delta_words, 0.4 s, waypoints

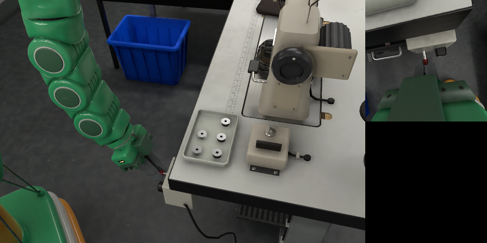R -111 684 478, 49 86 -13, -27 1 -96, 12. Camera 1360, -5 73 68, 100 7 0

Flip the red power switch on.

R right 2 up 20 tipnear 1 tipright 1 close 5
